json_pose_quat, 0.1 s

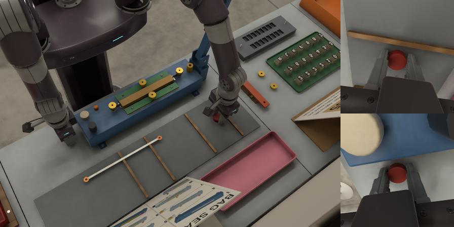R 310 -225 10, -1 0 -100, 100 0 -1, 32. L 522 249 15, -1 -1 -100, 100 0 -1, 32. Base. Camera 868 -244 973, -40 32 -86, 56 83 5
{"right": {"position": [0.310, -0.225, 0.010], "rotation": [0.005, -0.706, -0.708, 0.002], "gripper": 0.032}, "left": {"position": [0.522, 0.249, 0.015], "rotation": [0.002, -0.707, -0.707, 0.006], "gripper": 0.032}, "base": [0.000, 0.000, 0.000]}

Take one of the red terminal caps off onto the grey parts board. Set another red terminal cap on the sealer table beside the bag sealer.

{"right": {"position": [0.310, -0.225, 0.009], "gripper": 0.050}, "left": {"gripper": 0.050}}
